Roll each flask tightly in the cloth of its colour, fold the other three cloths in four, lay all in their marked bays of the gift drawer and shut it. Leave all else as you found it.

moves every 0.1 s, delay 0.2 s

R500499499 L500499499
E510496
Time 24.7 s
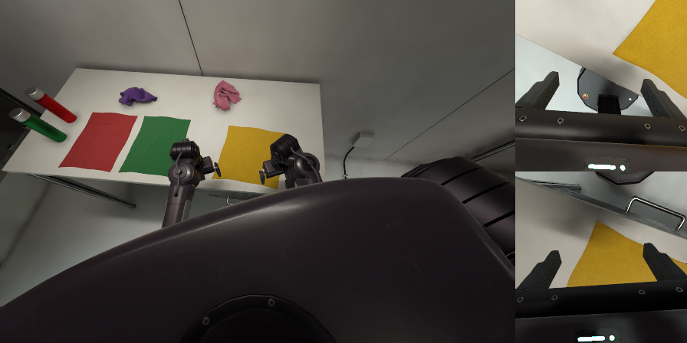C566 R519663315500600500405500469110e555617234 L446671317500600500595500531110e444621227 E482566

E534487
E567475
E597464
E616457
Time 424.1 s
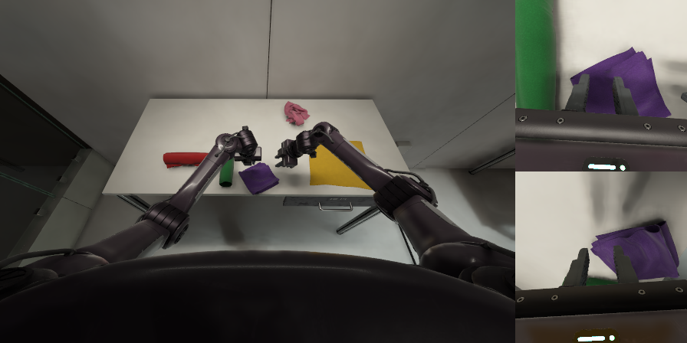C558 R525671369464590523500525403032e586594287 L489668367502596527600500494031e441611277 E500558

R516490486500502491500 L478491489499516500500e492502496
R516491486501503491500 L476493489500515500500
R516492486501502491500 L475494489500514500500
R514494486500502492500e507494501 L476495489499513500500
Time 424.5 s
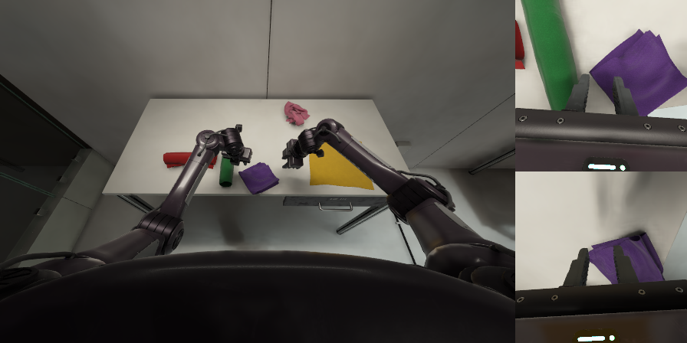C558 R532666364478594525500526403032e592593285 L479664363508596525596500470031e437613273 E500558

R512495488500502494500 L479497490499510500500
R510497491500501495500 L484499493499508500500
R506498494500501497500 L489499495500505500500e501500499
R504499496500500498500 L493499497500503500500e504501497
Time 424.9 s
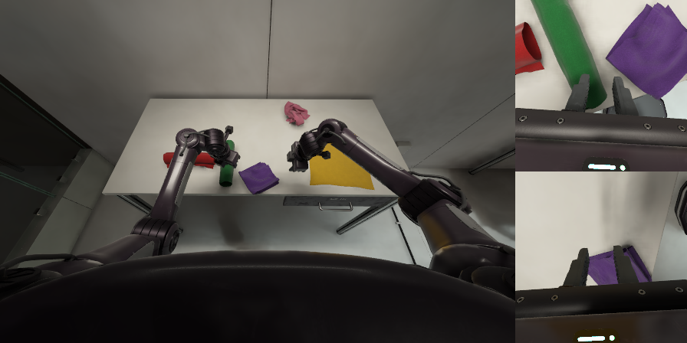C558 R539663359489596526500526404032e596591284 L470662359512597523589500454031e436614272 E500558

R502499497 L497500497
hold
hold
hold
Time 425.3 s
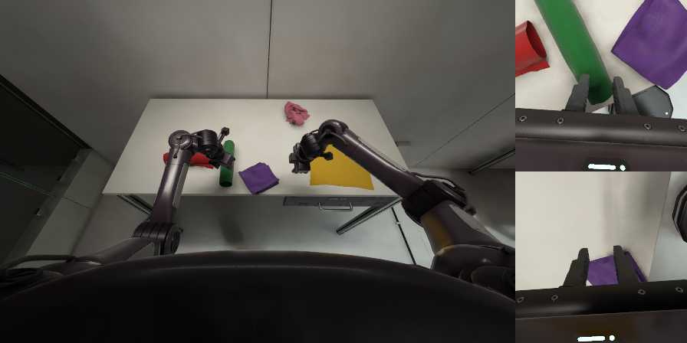C558 R540663357492596526501526404032e596591283 L467662358514597522586499450031e437615270 E500558

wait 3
R499499500
hold
R500499499
hold
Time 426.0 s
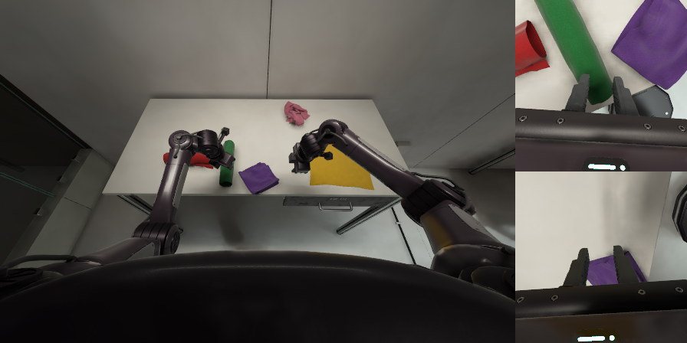C558 R540663358492596526501526404032e596591283 L467663358513597522587499450031e437615270 E500558

hold
B500497501
B501492503
B502485505
B503479507
B504474509
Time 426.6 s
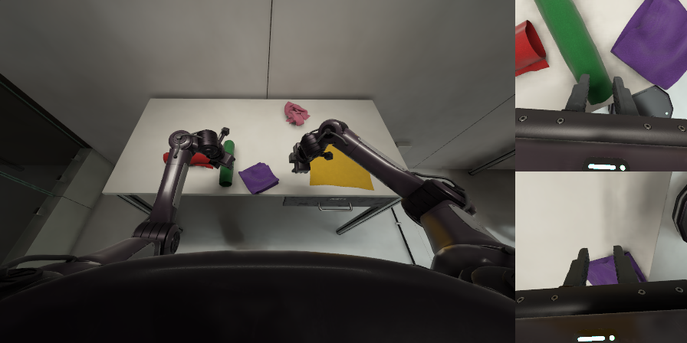C558 R541663358492596526501526404032e598591284 L468663358514597522587499450031e439615270 E500558

B505469511
B506464513
B507459514
B507455515
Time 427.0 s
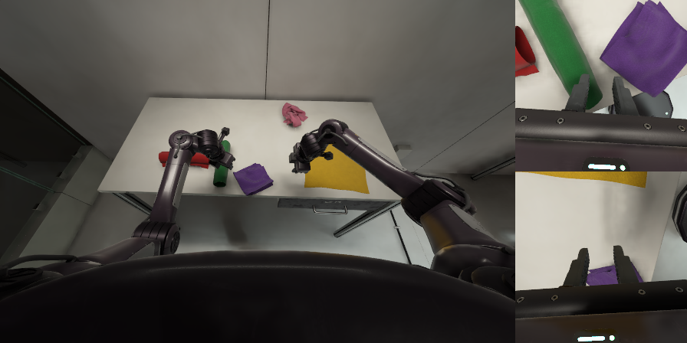C558 R540663358492596526501526404032e598591284 L467663358514597522587499450031e440615270 E500558

B507451517
B508447519
B509444520
B510442520
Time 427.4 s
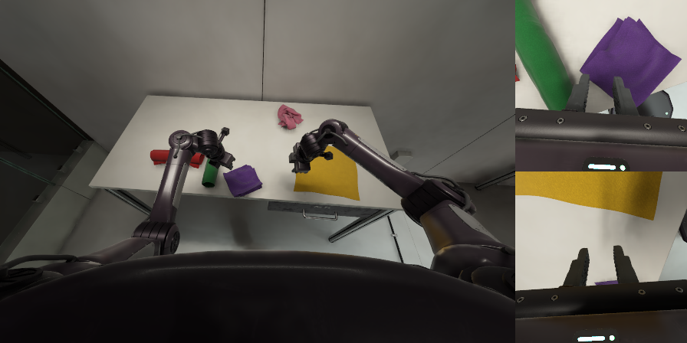C558 R540663358492596526501526404032e599591285 L467663358514597522587499450031e440615270 E500558

B510440521
B510439522
B510438522
B510438522
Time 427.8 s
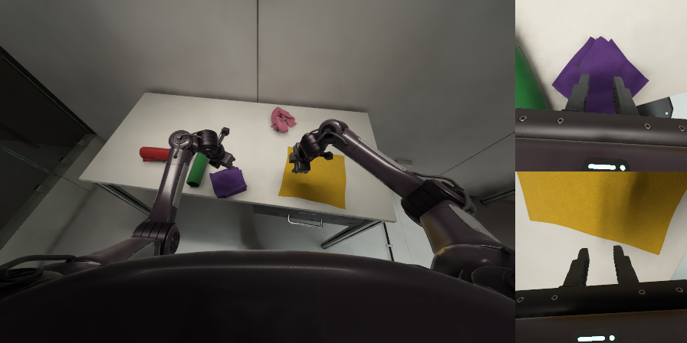C558 R540663358492596526501526404032e599591285 L467663358513597522587499450031e440615270 E500558

B510438522
B510438522
B510439521
B510442520
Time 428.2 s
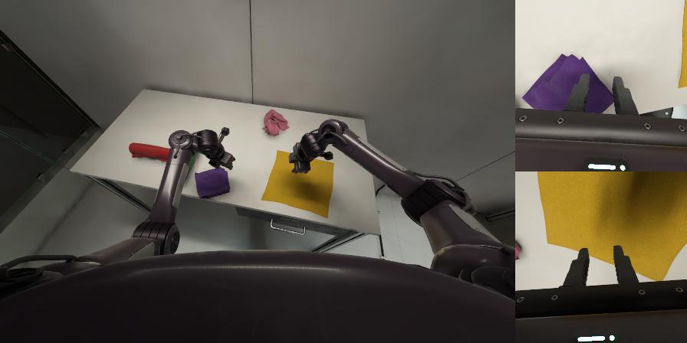C558 R540663358492596526501526404032e599591285 L467662358513597522587499450031e440615270 E500558

B509444520
B508446519
B508450518
B508454516
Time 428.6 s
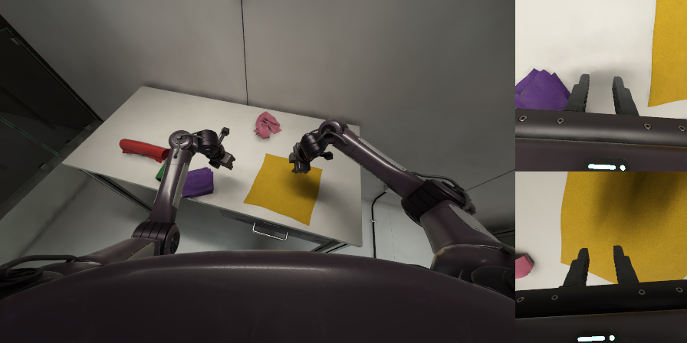C558 R540664358491596526501526404032e598591284 L467663358513597522587500450031e439615270 E500558

B507459514
B505463513
B505468512
B504473510
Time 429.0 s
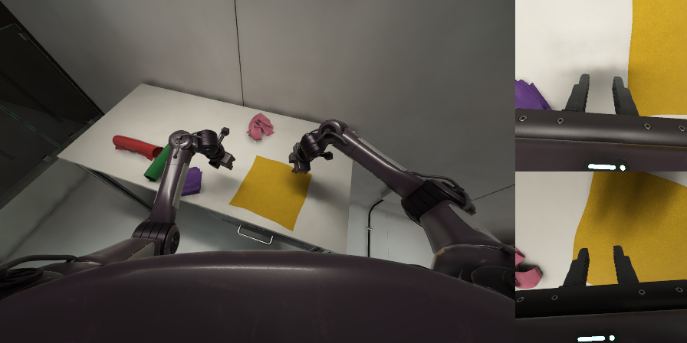C558 R540664358491596526501526404032e597591284 L467662358513597522587500450031e438615270 E500558

B503479507
B502484505
B502490504
B501496502
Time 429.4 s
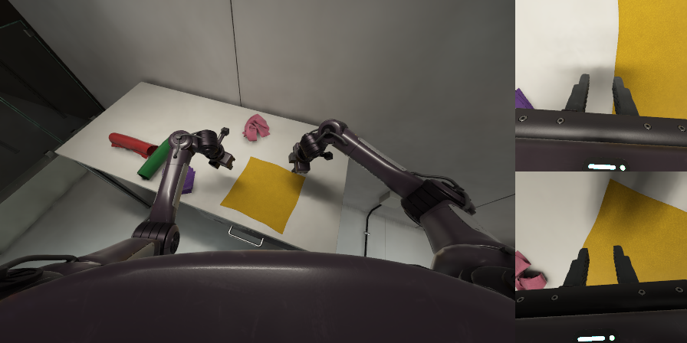C558 R539663358491596526501526404032e596591284 L467662358513597522587500450031e437615270 E500558

hold
hold
hold
hold
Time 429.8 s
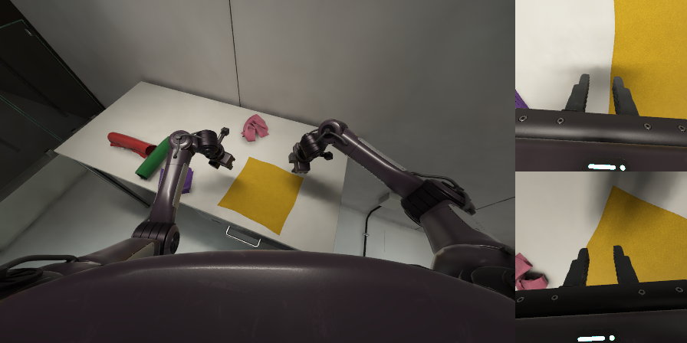C558 R540663358492596526501526404032e596591283 L467663358513597522587499450031e437615270 E500558

hold
R500500500500499500500 L501500497
R497501500500497499500 L502501494499500500500e506502497
R495502501499494498500 L504502490499500501500e512504493
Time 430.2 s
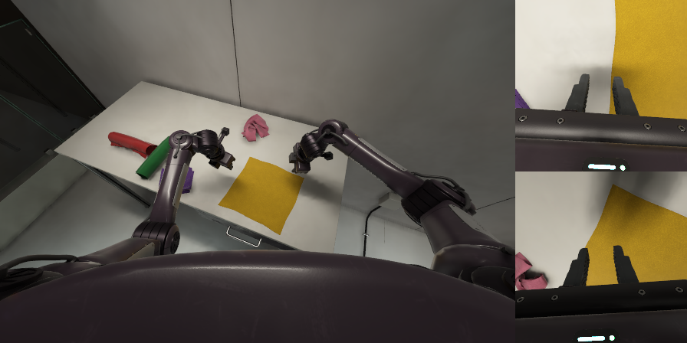C558 R540663358491596526501526404032e596591284 L467662358513597522587499450031e437615270 E500558

R494503502499491497500 L507504485498499501500e513506490
R492504503499488496500 L509505481497499502500e514506487
R490506504498486496500 L512506478497499502500e515506484
R490507505498484496500 L513507476497499502500e512506483
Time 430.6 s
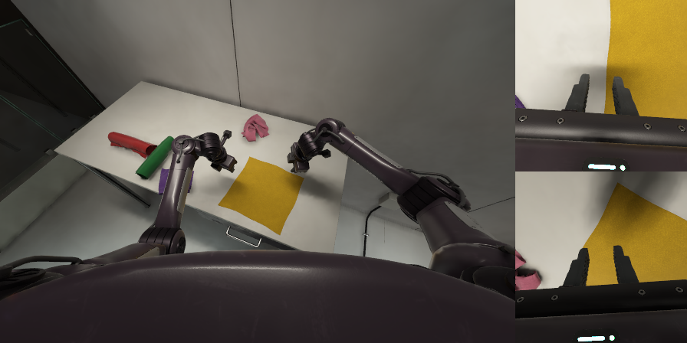C558 R538665359492597524512525404032e592590287 L470664353512597520587499451031e444618264 E500558

R490507505499484495500 L512508475497500502500
R489506506499484495500 L513508475497500502500
R489506506498484495500 L513508475496499502500
R490507505498484495500 L513507476496499502500
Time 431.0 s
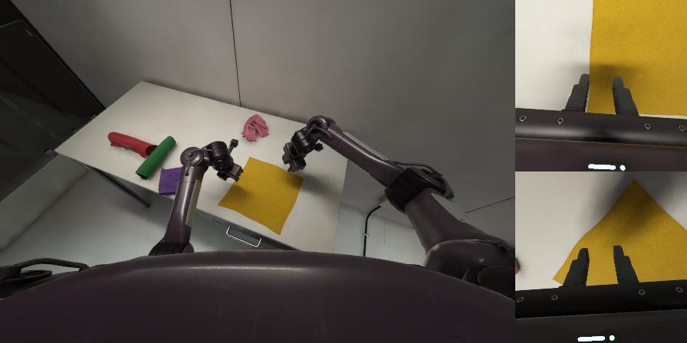C558 R534669362494598519537520409032e585588293 L475668343509598515587500451031e448621256 E500558

R490507505498484496500 L513507476497499502500
R490506505498485496500 L513508475497499502500
R490506505499485495500 L512508475496499502500
R489506506499484495500 L512508476496499502500
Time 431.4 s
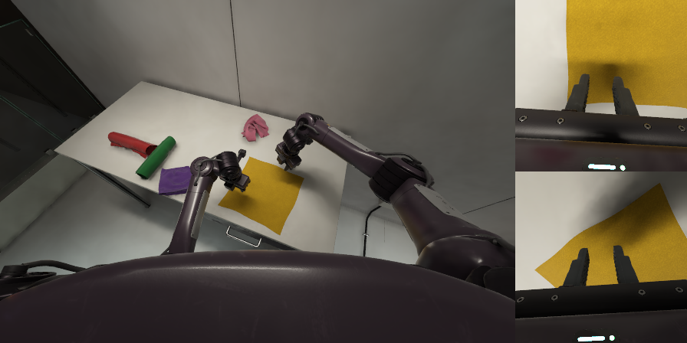C558 R529672365496599514560514421032e575586298 L482671332505599510588500453031e450622250 E500558

R490507505498484495500 L513508476497499502500
R491506505498485495500 L512507476497500501500
R491506505499485496500 L512507477497500501500
R492504504499487497500 L511506480497499502500
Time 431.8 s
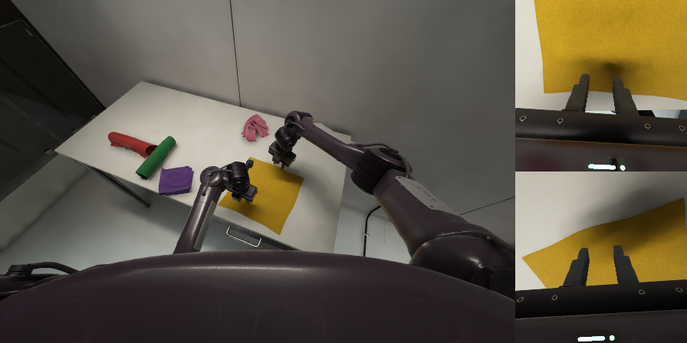C558 R525676368501599511578506438032e563583302 L487675322502600505589500454031e451623244 E500558

R494503503499490497500 L508505484
R496502501500493498500 L506503489498500500500
R498501499500496499500 L503502493
hold
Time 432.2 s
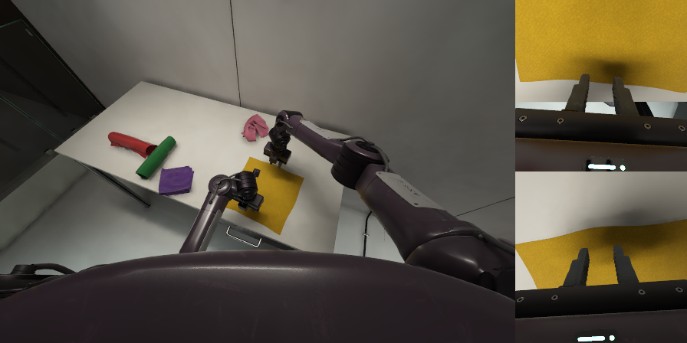C558 R522678371504599509588501453032e553581304 L492678314500600501589500455031e451623242 E500558

hold
L500499499
hold
hold
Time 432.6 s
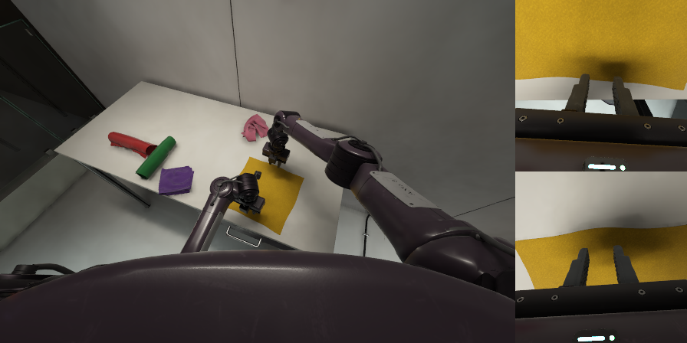C558 R521678371504599509589501455032e552581304 L492678313500600500589500455031e451623241 E500558

hold
R500499497
R500499496
L500499499500500501500
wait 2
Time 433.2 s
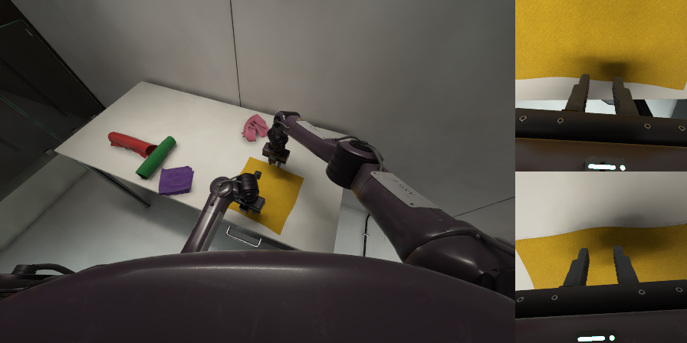C558 R521678370504599509589501455032e553581304 L492678313500600500589500455031e451623241 E500558

hold
R501500498500500499500 L500501499
R501502498 L500504499
R500505497501500499500 L500507500
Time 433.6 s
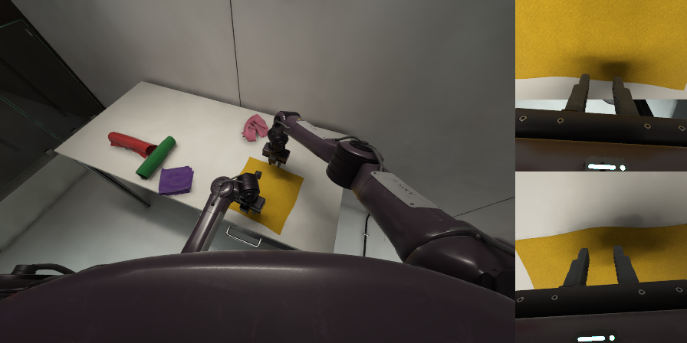C558 R522679370505599509589500455032e552581304 L492678313500600500589500455031e451623242 E500558

R500509497502500499500 L499510500
R500512497502500499500 L500513500500500499500
R500512497502500499500 L500514500
R501511497502500499500 L501513499
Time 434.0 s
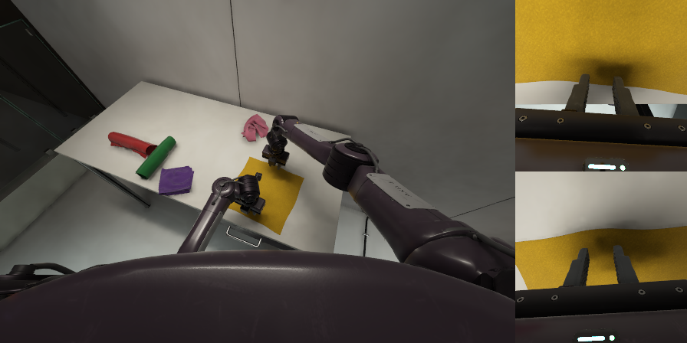C558 R521683370506599511589500455032e550583303 L493683314500600500589500455031e447623244 E500558

R501510496502500499500 L501511500
R501507497 L500508500
R501503498501500500500 L500504499
R500500497 L500501499
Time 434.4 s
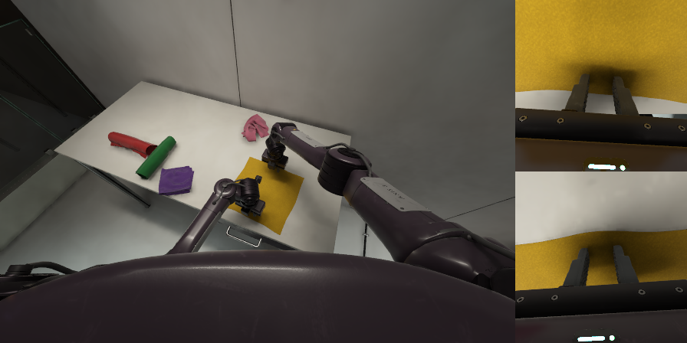C558 R522688370507599513589499455032e547585301 L493688314500600500589500455031e443623248 E500558

L500500499
hold
hold
hold
hold
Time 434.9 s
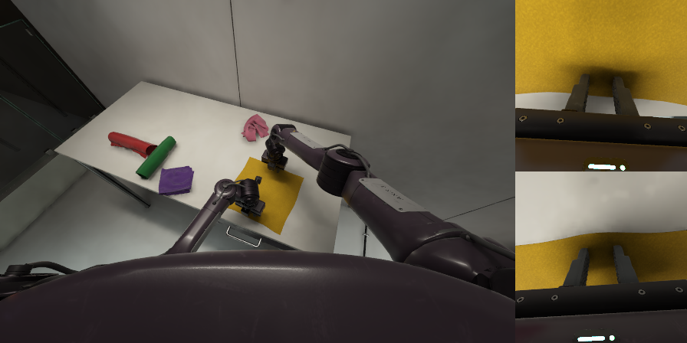C558 R522689370507599514589500455032e548585301 L493689314500600500589500455031e442623248 E500558

R501499498 L500500499
R501501498 L500502499
R501502498 L500503499
L500504499
hold
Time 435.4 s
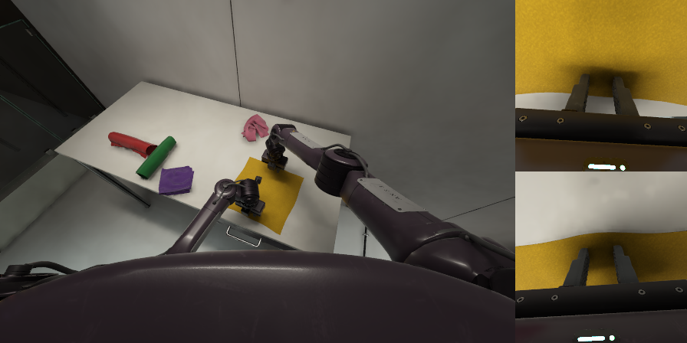C558 R522689371507599514589500455032e546585302 L493689315500600500589500455031e442623249 E500558

L500503499500499500500
hold
hold
hold
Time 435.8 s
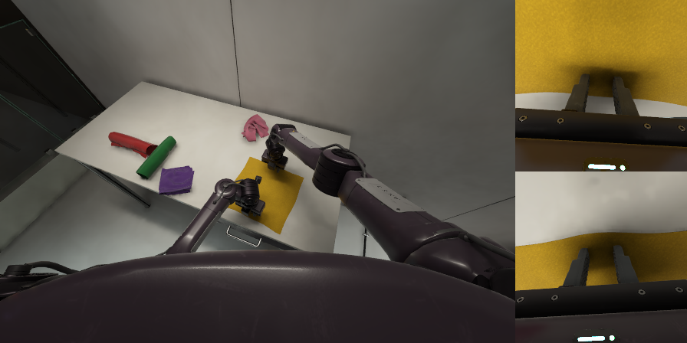C558 R522689371507599514589500455032e545585302 L493689315500600500589500455031e442623249 E500558

hold
R501502497500500500493 L500503499500500500493
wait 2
R501502497500500500504 L500502499500500500504
hold
R502502497500500500493 L499503499500500500493
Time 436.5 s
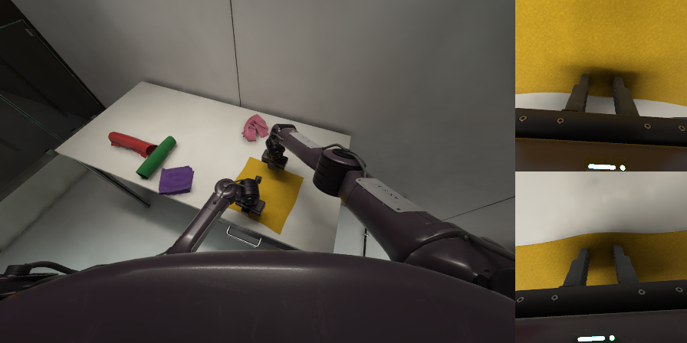C558 R522689371507599514589500455025e545585302 L493689315500600500589500455024e442623249 E500558

hold
hold
R501502497500500499493
L500503498500500500493
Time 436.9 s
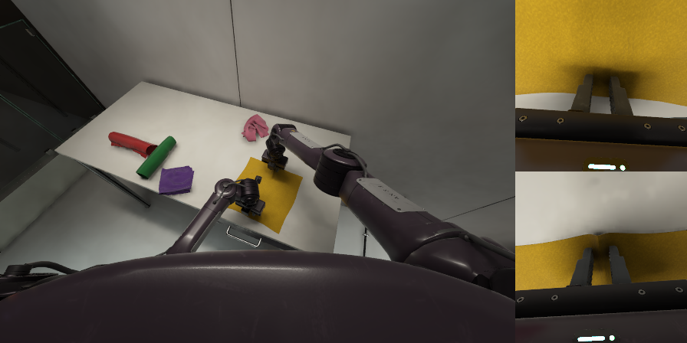C558 R522689371507599514589500455018e546585302 L493689315500600500589500455017e442623249 E500558

R501503497500500500495
R501502497 L499503498500500500497
R501502497500500500497
L500503498500500500497
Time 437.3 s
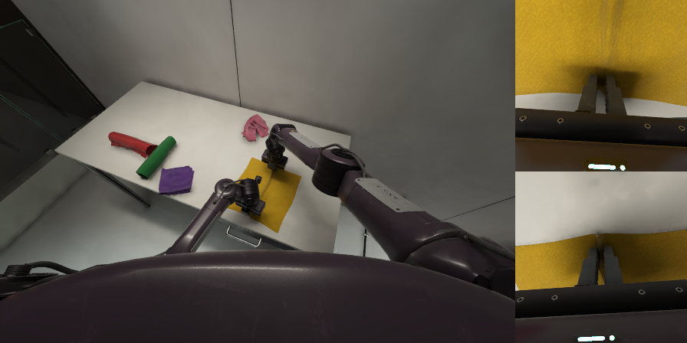C558 R522689371507599514589500455008e545585302 L493689315500600500589500455005e442623249 E500558

R501502497501500500497
hold
R501502497500500500500
R501502497500500500504
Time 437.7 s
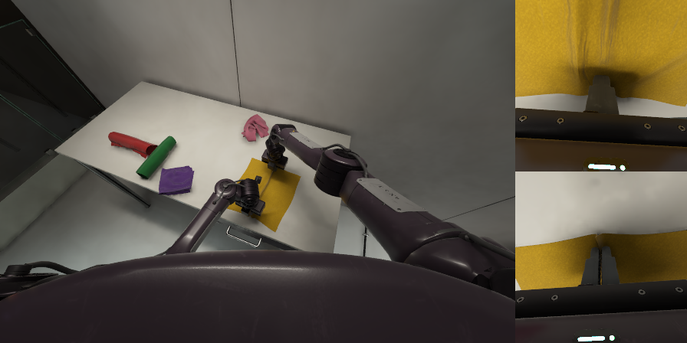C558 R522689371507599514589500455002e547585302 L493689315500600501589500455000e442623249 E500558

hold
hold
hold
R501503497
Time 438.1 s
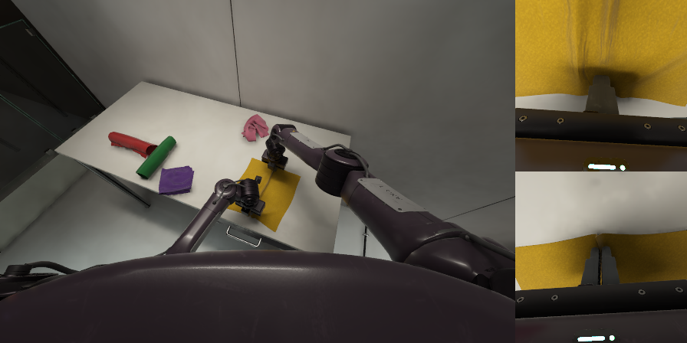C558 R522689371507599514589500455002e547585302 L493689315500600501589500455000e442623249 E500558

hold
R501502497
hold
hold
hold
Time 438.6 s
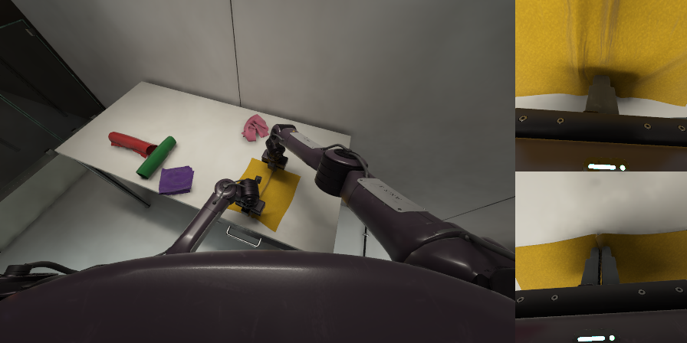C558 R522689371507599514589500455002e547585302 L493689315500600501589500455000e442623249 E500558

R501503497
hold
hold
R501502497 L499504498
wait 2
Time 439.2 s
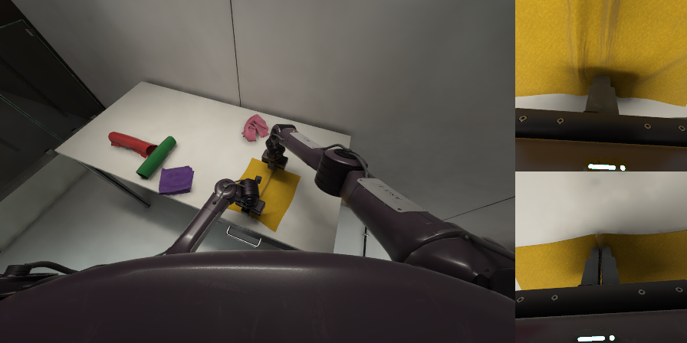C558 R522689371507599514589500455002e547585302 L493689315500600501589500455000e441623249 E500558

L499503498
R501503497
hold
hold
R501502497
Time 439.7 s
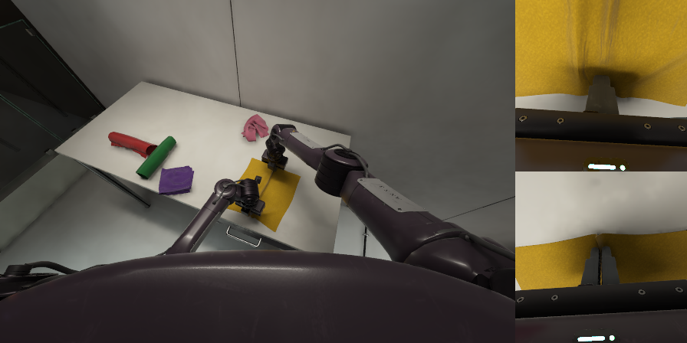C558 R522689371507599514589500455002e547585302 L493689315501600501589500455000e441623249 E500558

hold
L500504498
hold
R501503497 L499503498
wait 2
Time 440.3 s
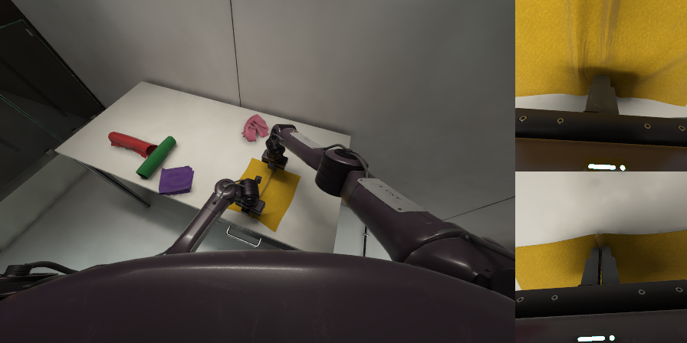C558 R522689371507599514589500455002e547585302 L493689315500600501589500455000e442623249 E500558

R501502497
hold
L500504498
R501503497
L499503498
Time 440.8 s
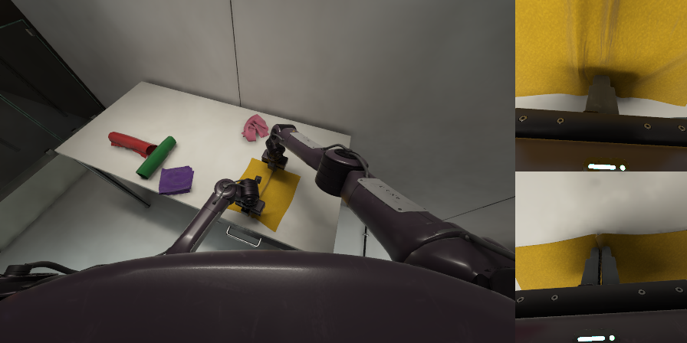C558 R522689371507599514589500455002e547585302 L493689315500600501589500455000e441623249 E500558

hold
R501502497
hold
hold
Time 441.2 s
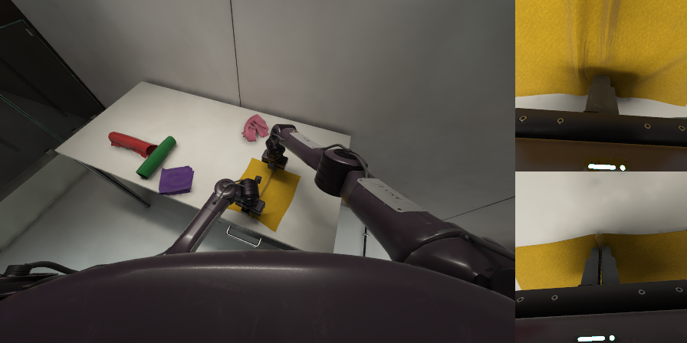C558 R522689371507599514589500455002e547585302 L493689315500600501589500455000e441623249 E500558

hold
R501503497
hold
L500504498
R501502497
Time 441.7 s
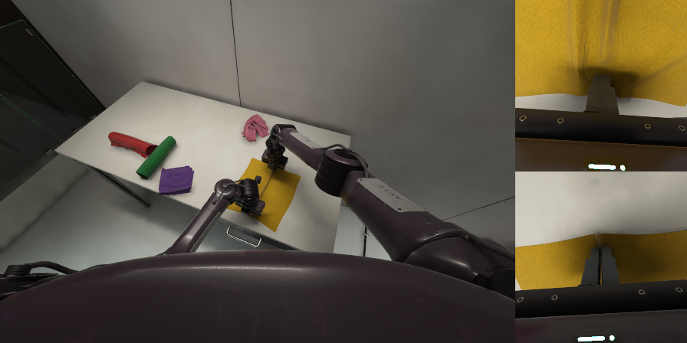C558 R522689371507599514589500455002e547585302 L493689315500600501589500455000e441623249 E500558

hold
L499503498
R501503497
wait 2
R501502497
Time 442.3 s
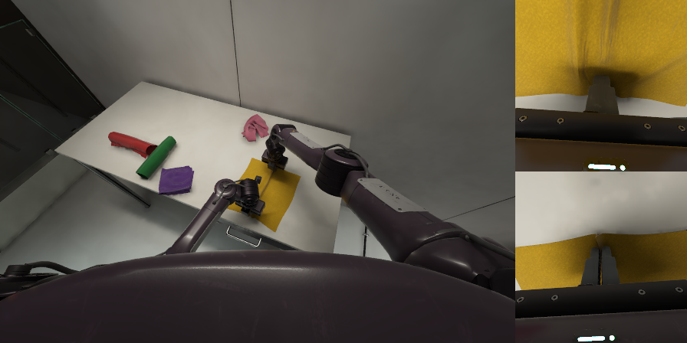C558 R522689371507599514589500455002e547585302 L493689315500600501589500455000e441623249 E500558

hold
L500504498
hold
R501503497 L499503498
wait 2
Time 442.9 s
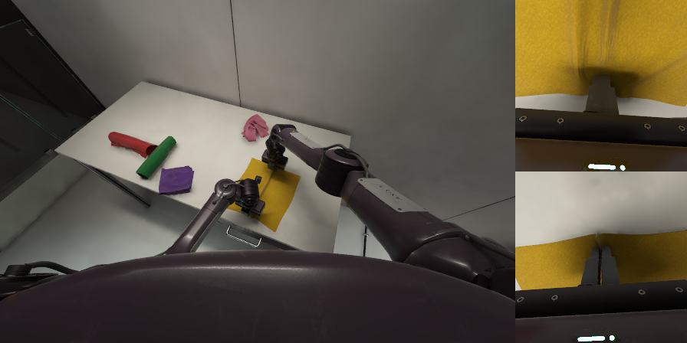C558 R522689371507599514589500455002e547585302 L493689315500600501589500455000e442623249 E500558

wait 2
R501502497 L500500499500500500540
hold
L500497499
L499493499499500500500
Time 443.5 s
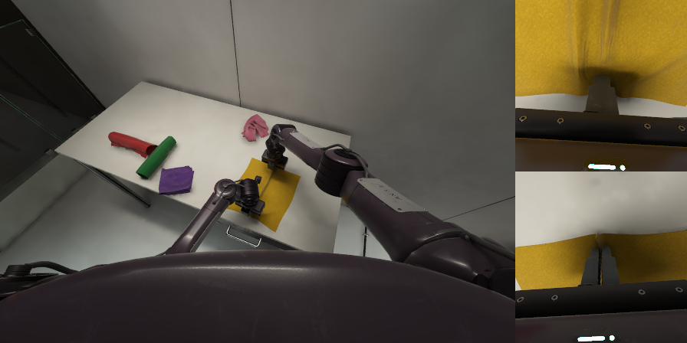C558 R522689371507599514589500455002e547585302 L493689315501600501589500455000e442623249 E500558

L500491499
L502491500500500501500
L502491501500500501500
L501491501
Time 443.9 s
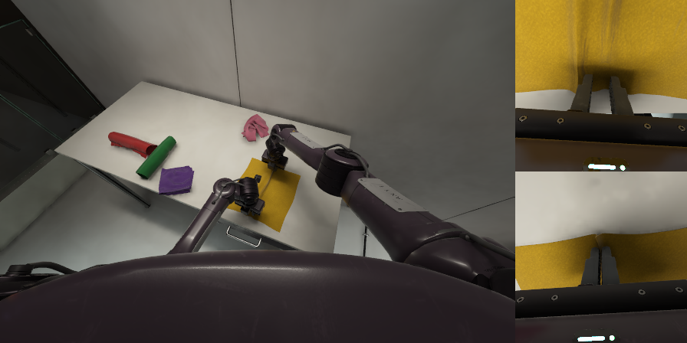C558 R522689371507599514589500455002e547585302 L493686315500600500589499455037e445623247 E500558

L501494501
L500497501
hold
L501499500
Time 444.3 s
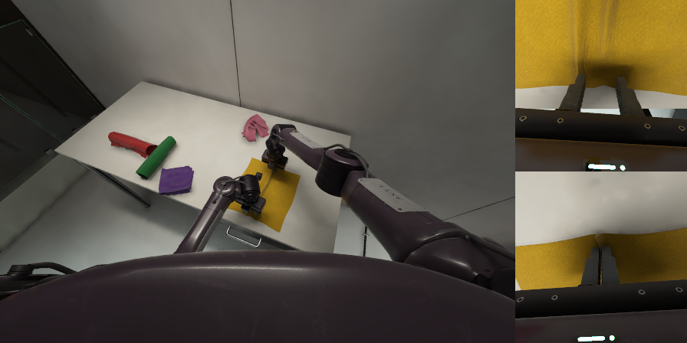C558 R522689371507599514589500455002e547585302 L493683315500600500589500455040e448623246 E500558

hold
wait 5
L501500500
hold
L500500499
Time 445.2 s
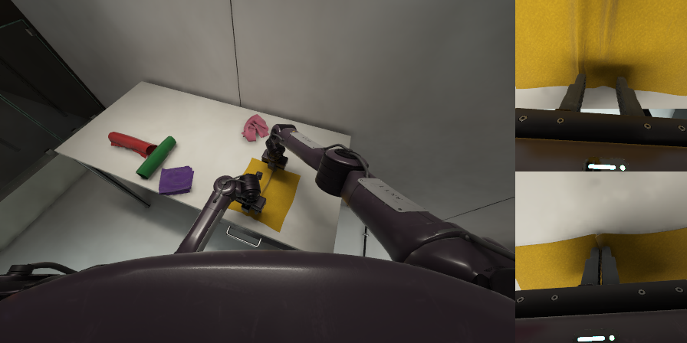C558 R522689371507599514589500455002e547585302 L494683316500600500589500455040e448623247 E500558

hold
L500501499
L500502499
L500504500
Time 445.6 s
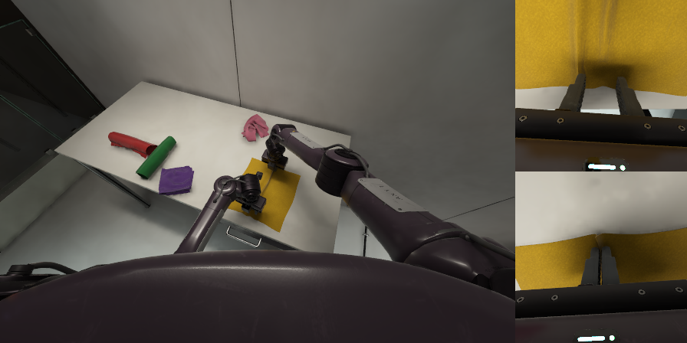C558 R522689371507599514589500455002e547585302 L494683316500600500589500455040e448623247 E500558

L501507500
L501509499
L500510499
L500508499
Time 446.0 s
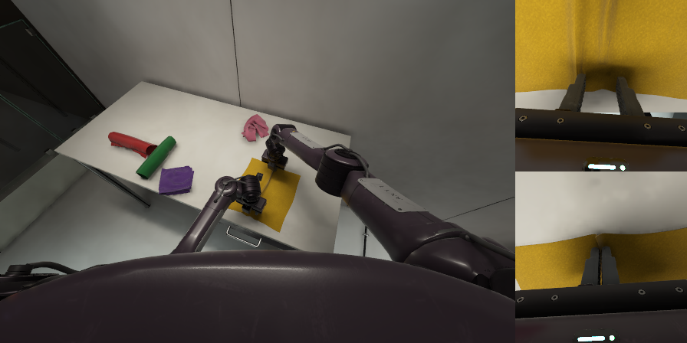C558 R522689371507599514589500455002e547585302 L494686316500600500589500455040e445623248 E500558

L500505499
L501503499
hold
hold
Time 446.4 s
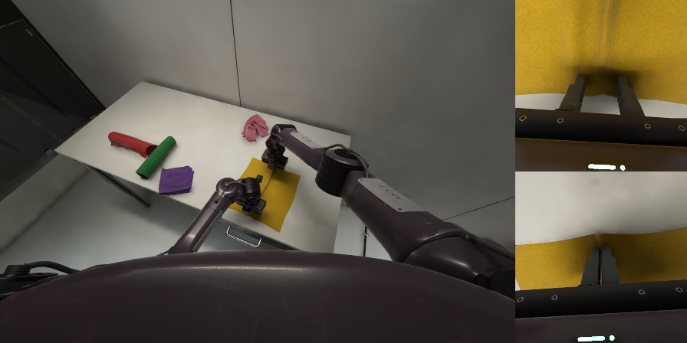C558 R522689371507599514589500455002e547585302 L494689315500600500589500455040e443622250 E500558

hold
L500501499
L500502499
L500503499
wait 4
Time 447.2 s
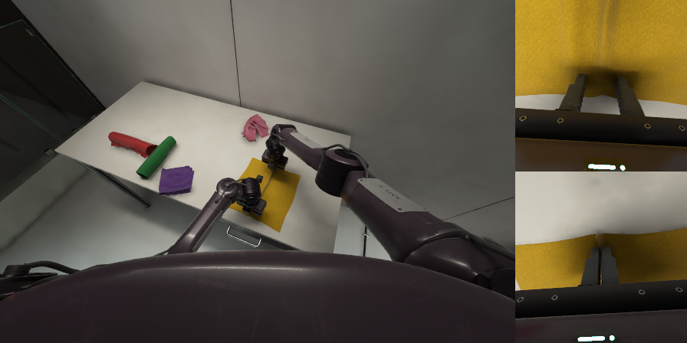C558 R522689371507599514589500455002e547585302 L494689316500600500589500455040e443622250 E500558

hold
hold
L500503499501500500493
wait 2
L500503499500500500504
L499503499500500500493
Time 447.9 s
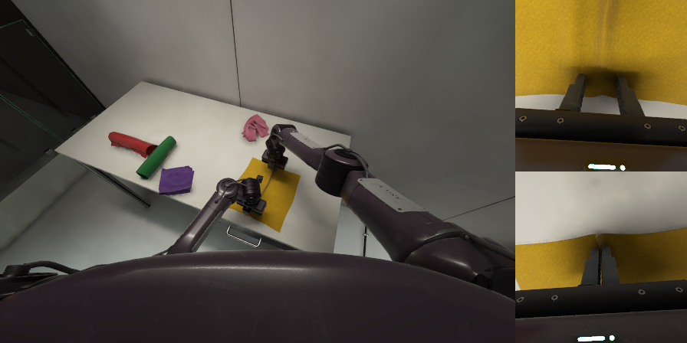C558 R522689371507599514589500455002e547585302 L494689316500600500589500455033e443622250 E500558

hold
hold
L499503499500500500504
L499503499500500500493
hold
